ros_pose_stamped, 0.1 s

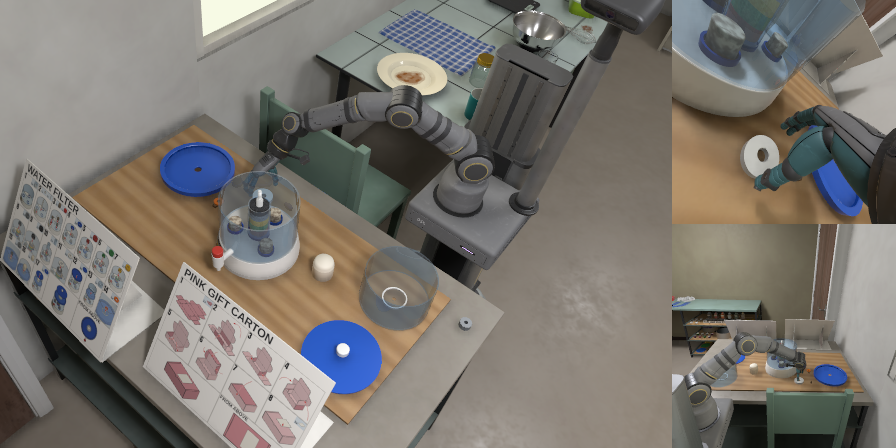R 401 -460 57, 0 0 -100, 94 -34 0, 71, tips 13 -3 105, 20 81 106, 6 81 106. Base. Camera 1317 350 1317, -57 -34 -75, -61 78 11
pose: {position: {x: 0.4013, y: -0.4600, z: 0.0567}, orientation: {x: -0.819, y: -0.573, z: -0.001, w: 0.001}}
gripper: {position: 0.0715}
thumb: {thumb_x: 0.0126, thumb_y: -0.0030, thumb_z: 0.1048}
index: {index_x: 0.0197, index_y: 0.0812, index_z: 0.1057}
middle: {middle_x: 0.0057, middle_y: 0.0810, middle_z: 0.1057}
base: {forward: 0.0000, left: 0.0000, turn_left: 0.000}

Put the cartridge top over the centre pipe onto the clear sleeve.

pose: {position: {x: 0.4002, y: -0.4590, z: 0.0395}, orientation: {x: -0.820, y: -0.573, z: -0.001, w: 0.001}}
gripper: {position: 0.0717}
thumb: {thumb_x: 0.0127, thumb_y: -0.0029, thumb_z: 0.1048}
index: {index_x: 0.0197, index_y: 0.0811, index_z: 0.1058}
middle: {middle_x: 0.0056, middle_y: 0.0803, middle_z: 0.1057}
base: {forward: 0.0001, left: 0.0000, turn_left: 0.000}
